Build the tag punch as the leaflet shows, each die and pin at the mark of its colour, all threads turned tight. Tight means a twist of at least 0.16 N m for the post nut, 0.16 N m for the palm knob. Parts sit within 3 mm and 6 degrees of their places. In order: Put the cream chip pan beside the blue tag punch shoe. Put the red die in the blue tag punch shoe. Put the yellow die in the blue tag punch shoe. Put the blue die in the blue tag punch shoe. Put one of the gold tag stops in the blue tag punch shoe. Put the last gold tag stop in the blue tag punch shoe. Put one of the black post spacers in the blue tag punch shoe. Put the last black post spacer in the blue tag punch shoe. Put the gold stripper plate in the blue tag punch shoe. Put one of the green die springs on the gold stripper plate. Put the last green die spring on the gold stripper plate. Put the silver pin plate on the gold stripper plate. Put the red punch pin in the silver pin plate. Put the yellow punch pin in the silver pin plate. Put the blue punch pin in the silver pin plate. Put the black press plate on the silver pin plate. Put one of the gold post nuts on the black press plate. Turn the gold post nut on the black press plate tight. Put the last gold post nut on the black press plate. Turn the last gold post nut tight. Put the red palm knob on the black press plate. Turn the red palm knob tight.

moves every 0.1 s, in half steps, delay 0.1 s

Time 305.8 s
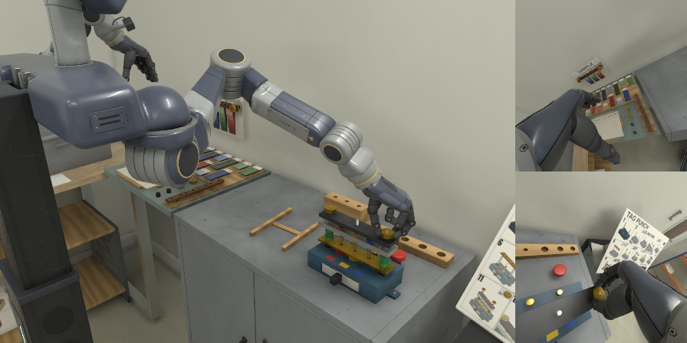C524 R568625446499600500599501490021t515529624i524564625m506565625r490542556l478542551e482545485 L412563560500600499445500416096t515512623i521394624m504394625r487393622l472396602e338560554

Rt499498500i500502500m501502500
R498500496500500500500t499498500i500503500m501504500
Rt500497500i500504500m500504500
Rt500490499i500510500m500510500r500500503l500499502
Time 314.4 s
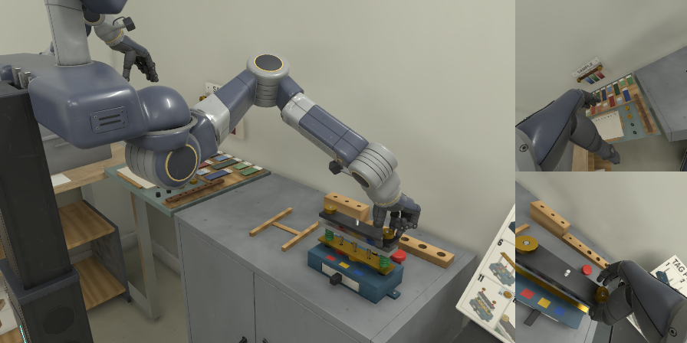C524 R568629447500600500573500568050t515514624i524579625m506580626r490540566l479539560e503547474 L412563560500600499445500416096t515512623i521394624m504394625r487393622l472396602e338560554

hold
hold
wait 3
R501500497498502501500
hold
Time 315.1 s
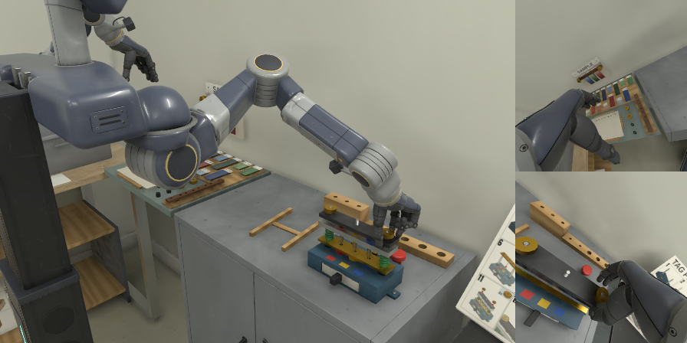C524 R569629447500600500573500568050t515514624i524579625m506580626r490540566l479539560e503547474 L412563560500600499445500416096t515512623i521394624m504394625r487393622l472396602e338560554

hold
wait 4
R498500496
R495500496501500497500
R494500494
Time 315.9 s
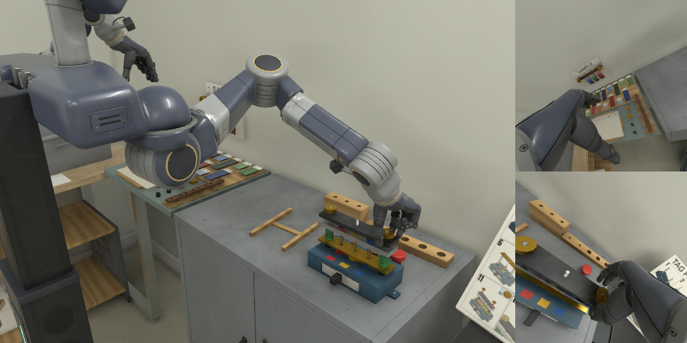C524 R569629447500600500574501567050t515514624i524579625m506580626r490540566l479539560e502547474 L412563560500600499445500416096t515512623i521394624m504394625r487393622l472396602e338560554

R495500496500498500500
hold
R498500496
hold
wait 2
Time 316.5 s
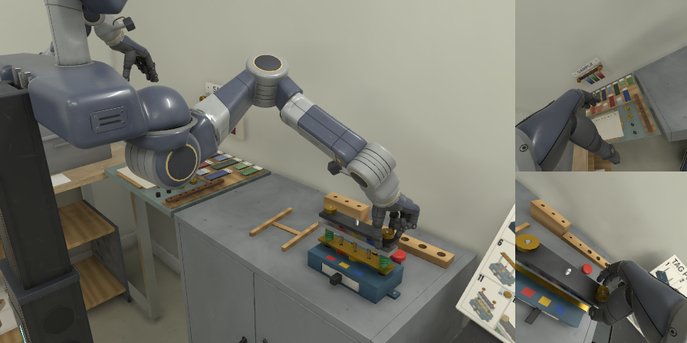C524 R568629446500600499573500568050t515514624i524579625m506580626r490540566l479539560e502547474 L412563560500600499445500416096t515512623i521394624m504394625r487393622l472396602e338560554

R499498498
R500498500501502502500
hold
R502498499
R502498499
hold
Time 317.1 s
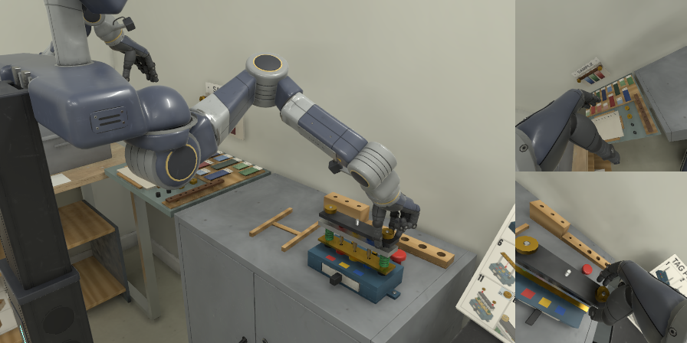C524 R568629447499600500574501567050t515514624i524579625m506580626r490540566l479539560e502547474 L412563560500600499445500416096t515512623i521394624m504394625r487393622l472396602e338560554

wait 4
R499500498
hold
hold
R499500498501500497500
R500500500
hold
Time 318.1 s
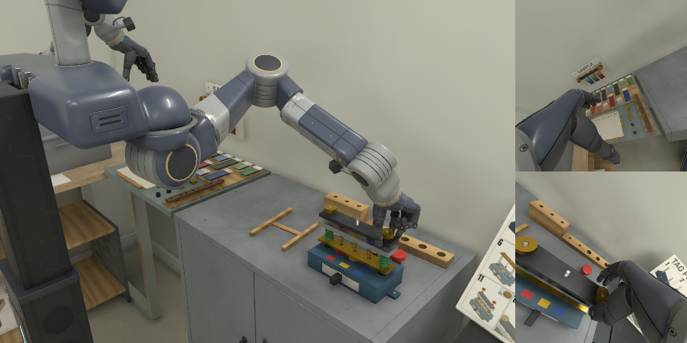C524 R568629447500600500574500567050t515514624i524579625m506580626r490540566l479539560e502547475 L412563560500600499445500416096t515512623i521394624m504394625r487393622l472396602e338560554

hold
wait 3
R500498496500498500500
hold
R501500497501500502500
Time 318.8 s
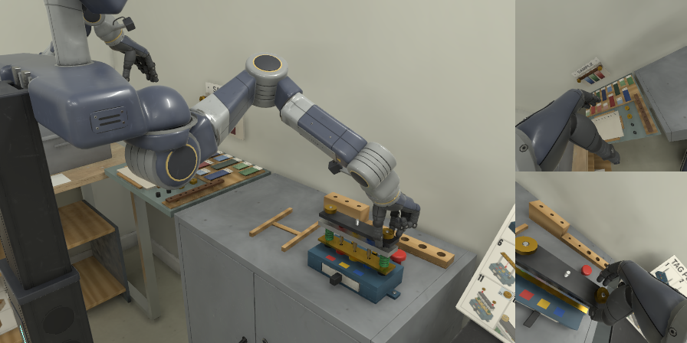C524 R568629447501600500574500568050t515514624i524579625m506580626r490540566l479539560e502547474 L412563560500600499445500416096t515512623i521394624m504394625r487393622l472396602e338560554

R499500498
hold
hold
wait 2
R500500500497500499500
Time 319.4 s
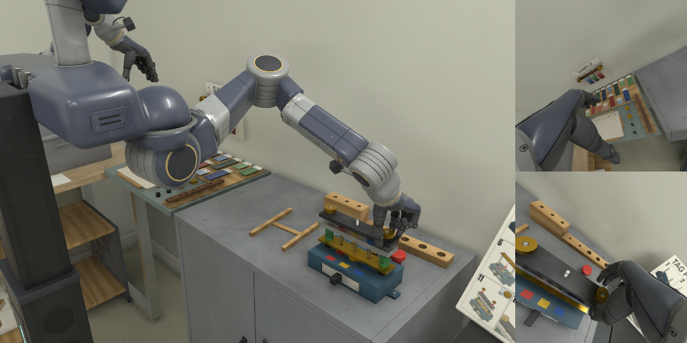C524 R569629447500600500574500568050t515514624i524579625m506580626r490540566l479539560e503547474 L412563560500600499445500416096t515512623i521394624m504394625r487393622l472396602e338560554

hold
hold
hold
hold
hold
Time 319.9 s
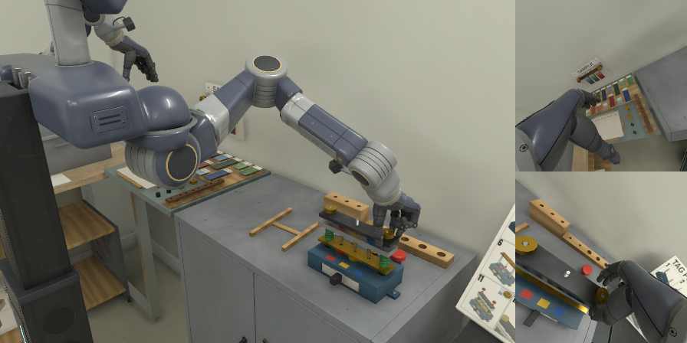C524 R569629447500600499574501568050t515514624i524579625m506580626r490540566l479539560e502547475 L412563560500600499445500416096t515512623i521394624m504394625r487393622l472396602e338560554

R497498495503500501500
R494498494
R494500494
R495500496
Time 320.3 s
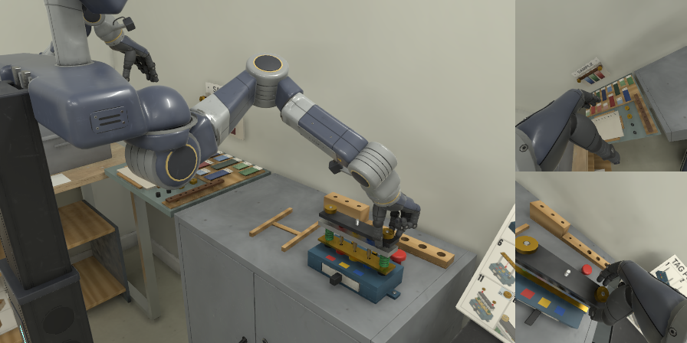C524 R568629446500600500574500568050t515514624i524579625m506580626r490540566l479539560e502547474 L412563560500600499445500416096t515512623i521394624m504394625r487393622l472396602e338560554

hold
hold
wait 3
R498494496
R498488496e496488500
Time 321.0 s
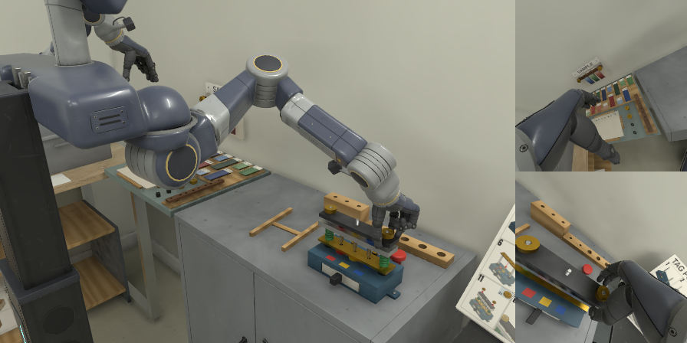C524 R568629446500600500573500568050t515514624i524579625m506580626r490540566l479539560e502547474 L412563560500600499445500416096t515512623i521394624m504394625r487393622l472396602e338560554

R498482496e496484497
R498480496
R499486498
hold
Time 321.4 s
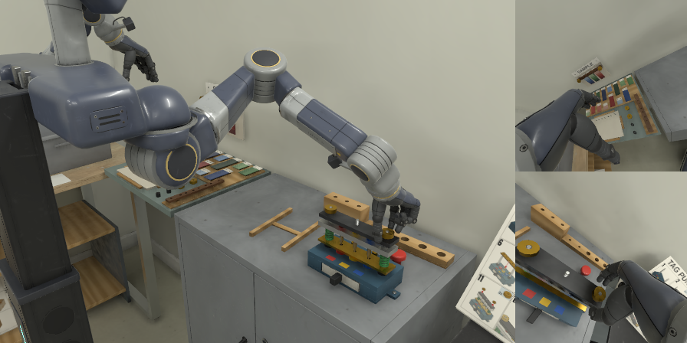C524 R567625446500600500574500568050t515514624i524579625m506580626r490540566l479539560e502544474 L412563560500600499445500416096t515512623i521394624m504394625r487393622l472396602e338560554

R501498497
hold
Rt500505500i500496500m500495500
Rt500506500i500495500
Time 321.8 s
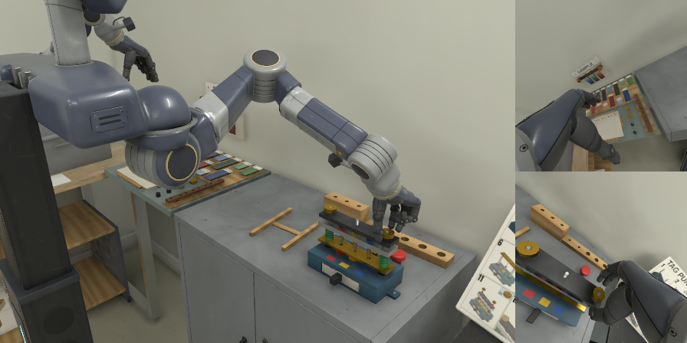C524 R568625446500600500573500568050t515514624i524579625m506580626r490540566l479539560e502544474 L412563560500600499445500416096t515512623i521394624m504394625r487393622l472396602e338560554

Ri500495500m500495500
Rt501505500i499498500m500498500
Rt501515497i499493499m500493498r500500498l500500498
Rt500504499i499497500m500497499r500500499l500500499
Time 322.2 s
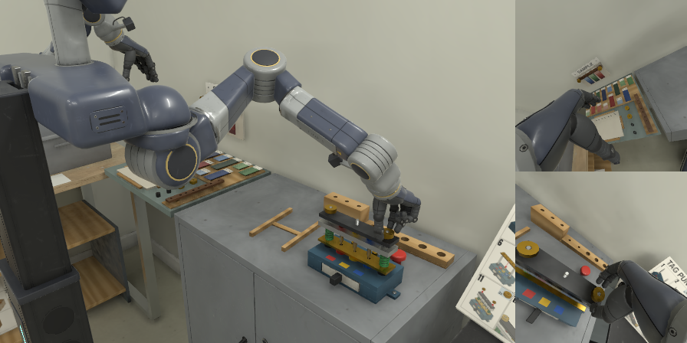C524 R568625446500600500574500568038t515521624i524574625m506574626r490540566l479539560e502544474 L412563560500600499445500416096t515512623i521394624m504394625r487393622l472396602e338560554

R499500498500496500500t500497500i501500500m500501500r500500501l500501500
R499500498500468500500t499492501i501503500m500503501r500500501l500500501
R499500498500442500500i500502500e540510468
R500500496502458499500t500498500
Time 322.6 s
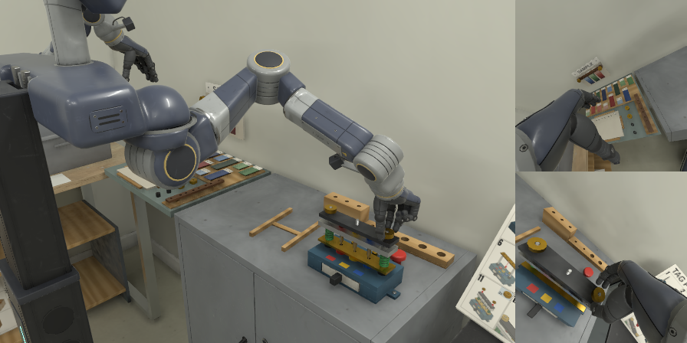C524 R567625446500600500561501579037t515521624i524573625m506573625r490540566l479539559e504545473 L412564560500600499445500416096t515512623i521394624m504394625r487393622l472396602e338560554

R500500496502486499500
hold
Rt500504500i500497500m500496500
Ri500496500m500495500
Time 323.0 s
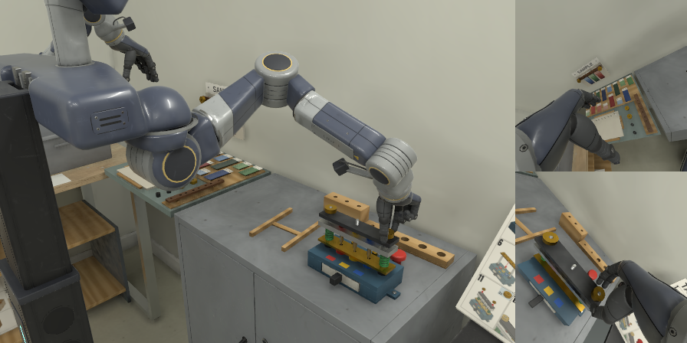C524 R568625446500600500551500586038t515520624i523573625m506573625r490540566l478539560e507546469 L412563560500600499445500416096t515512623i521394624m504394625r487393622l472396602e338560554

Rm500495500
Rt500503500i500496500m500495500
Rt500503500i500496500m500495500
Ri500496500m500495500
